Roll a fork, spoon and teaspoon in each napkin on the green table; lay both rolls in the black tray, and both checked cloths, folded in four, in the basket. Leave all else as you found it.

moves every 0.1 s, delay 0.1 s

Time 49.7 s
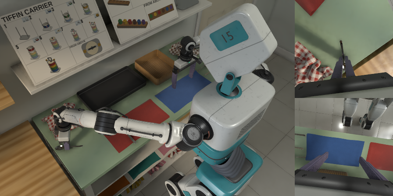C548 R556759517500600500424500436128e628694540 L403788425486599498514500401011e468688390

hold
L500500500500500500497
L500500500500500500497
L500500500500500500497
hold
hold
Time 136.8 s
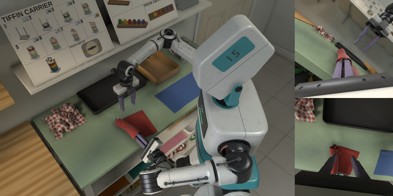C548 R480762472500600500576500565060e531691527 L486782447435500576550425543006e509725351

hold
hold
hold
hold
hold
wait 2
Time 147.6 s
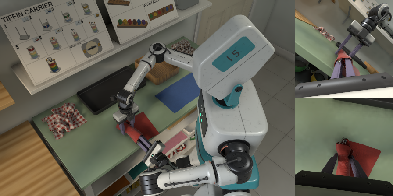C548 R479788452500600501575500566049e519702513 L489783443435500576551426543012e509725350

R500500500500500500497
hold
R500500500500500500497
hold
hold
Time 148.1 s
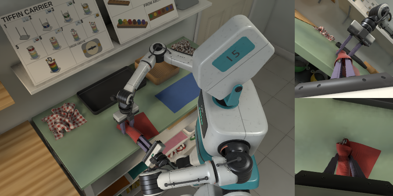C548 R479788452500600501575500566044e519702513 L489783443435500576551426543012e509725350

R500500500500500500497
hold
R500500500500500500497
hold
R500501500500500499497
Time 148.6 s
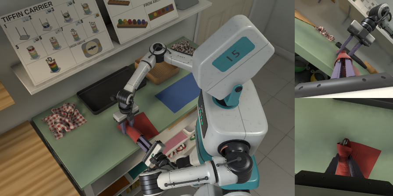C548 R479788452500600500575500566038e519702513 L489783443435500576551426543012e509725350

hold
hold
hold
R500500500500500500497
hold
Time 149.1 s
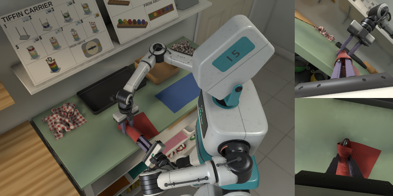C548 R479788452501600500575499566033e519703513 L489783443435500576551426543012e509725350

R500500500500500500497
hold
R500500501500501500497
hold
hold
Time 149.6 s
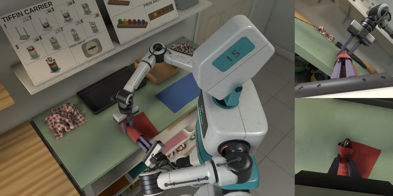C548 R479788452501600500576500565029e519703513 L489783443435500576551426543012e509725350

hold
R499501501500500500497
Re499496498
hold
hold
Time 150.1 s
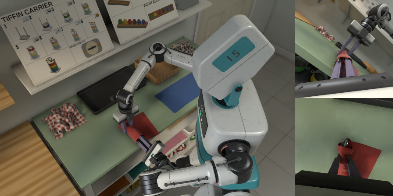C548 R479788452501600500576500565027e519702513 L489783443435500576551426543012e509724350

R500501501501500500500
hold
hold
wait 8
R499501502 L502500498501500499500
L503500497501499498500
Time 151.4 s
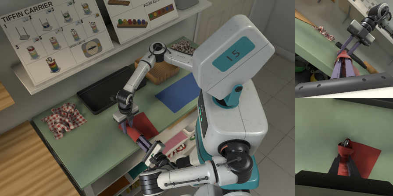C548 R479788452501600500576499566027e519701512 L489783443435500576551426543012e509724350

R498501504 L504500495502499498500
R496501505 L506499494503500498500
R496501505500500500497 L507499493502500497500
R497500504 L506500493502500497500
R497500504 L506499493502500498500
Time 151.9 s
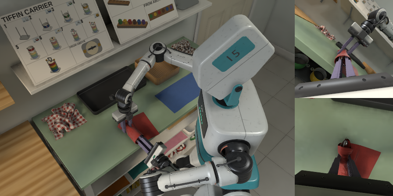C548 R478788453501600500576499565026e519702513 L491782440435500576547422541012e510725347

R497500504 L506500493502500498500e503506491
R497500504 L506500494502500498500e503506490
R496501504500500501497 L506500494503500498500
R496501503 L505499493503500498500
R497501503500500500497 L505500493502500498500
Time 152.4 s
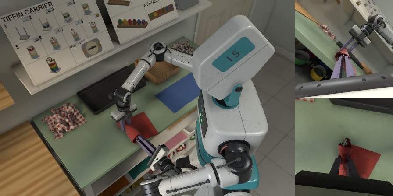C548 R476788455500600500576500566022e520702514 L494782436435500576544418538012e511727343

R498501503 L505500495501500498500e502502493
R499501503500500500497 L504500497501500498500e502502493
Le502503497
hold
hold
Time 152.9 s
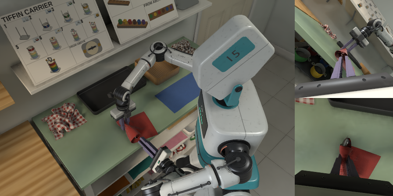C548 R475788457500600500576500565019e520702514 L497782434435500576541416535012e512728339

hold
hold
R499500500 L501500498502500498500
L503499495504500496500e505506489
L505499493507500492500e509509478
L507498491509500489500e512511474
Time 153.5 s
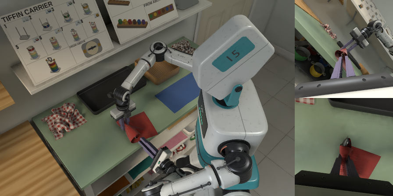C548 R475788457500600500575500566019e520702514 L497782433435500576539414533012e513729337

R500500500500500501500 L507498492511500487500e515513472
R500500500499500501500 L505499494512500486500e518515472
R500500500499500501500 L503499497513501486500e519515474
R500500500499500501500 L501499499513501486500e520516478
R499500500499500501500 L500500499512500486500e517514483
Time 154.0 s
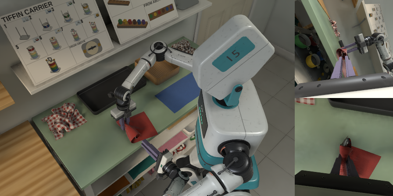C548 R475788457499600499575501566019e520702515 L500781430435500576516402513012e521736322

R499500500499500502497 L500500499512500486500e515511486
R500500500499500502500 L500500500513500486500e515512489
R500499500499500501500 L500500500513500486500
R500499500498500501500 L500500500512500486500
R499499500498500502500 L500499500512500486500
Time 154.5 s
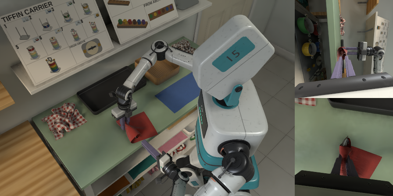C548 R475788457496600497575505566017e521702517 L500781429435500576488401489012e529743315

R500500499498500502497 L500500500512500485500
R500499499498500502500 L500500500512500485500
R500499500498500502500 L500500500513500486500
R499499500498500502500 L500500500513500486500
R499499499498500503500 L500500500512500486500
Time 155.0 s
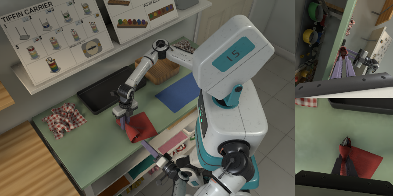C548 R475787457493600493575510565016e523702520 L500781429435500576462414467012e531744314

R500499500498500503500 L500500500512500486500e501500499
R500499500498500502500 L500500500512500486500
R500499500498500502500 L500499500512500486500
R500499499498500503500 L500500500513500486500
R500498499497500503500 L500499500513500486500
